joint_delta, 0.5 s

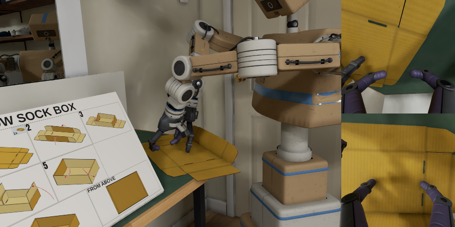R joints 114 -7 -127 91 -50 7 -91, 434 -51 17, 25 4 -97, 16 -99 1, 100, tips 0 -59 146, 0 58 146. L joints 95 16 -99 71 -55 11 -2, 516 57 48, 17 -45 -88, 89 45 -5, 46, tips 0 32 130, 0 -31 131. Torso joints 473. Base. Camera 660 1043 379, -17 -96 -21, -98 18 -6

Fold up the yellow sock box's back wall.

R488504494499509493496496t500502501i500498501 L441461483383536522479499t500500500i500500500 B500500500
